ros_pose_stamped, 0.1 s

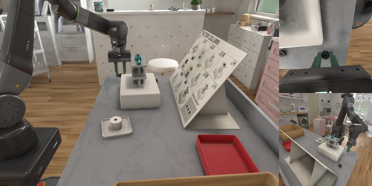R 423 374 53, 0 -1 -100, -100 -9 0, 27. Base. Camera 547 -520 413, -3 88 -47, 100 2 -2
pose: {position: {x: 0.4234, y: 0.3740, z: 0.0526}, orientation: {x: 0.738, y: -0.675, z: 0.001, w: 0.003}}
gripper: {position: 0.0267}
base: {forward: 0.0000, left: 0.0000, turn_left: 0.000}

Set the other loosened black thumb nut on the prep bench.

pose: {position: {x: 0.4236, y: 0.3731, z: 0.0217}, orientation: {x: 0.738, y: -0.674, z: 0.001, w: 0.001}}
gripper: {position: 0.0000}
base: {forward: -0.0002, left: 0.0001, turn_left: 0.000}
